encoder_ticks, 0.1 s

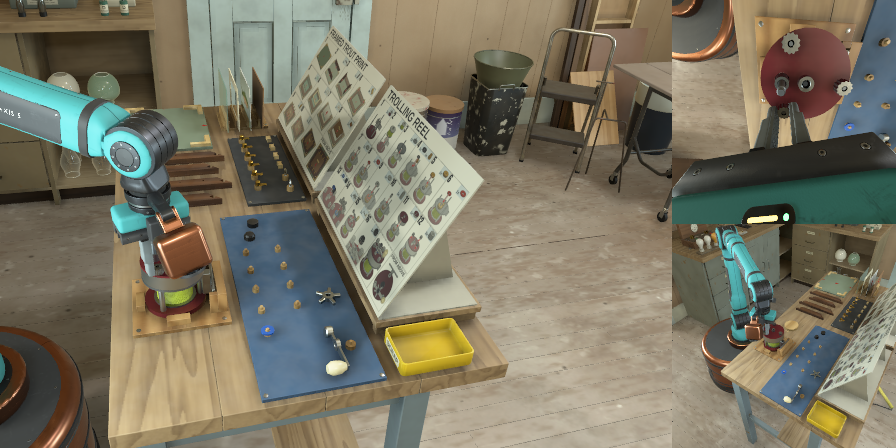R joints 53 -5 104 0 81 41, 392 -439 111, 0 0 -100, 100 -7 0, 16. Camera 114 -1252 742, 53 65 -54, 80 -60 6
2651,1996,3227,2050,2965,2517,16

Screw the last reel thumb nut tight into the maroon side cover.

2650,1995,3228,2048,2965,2899,0
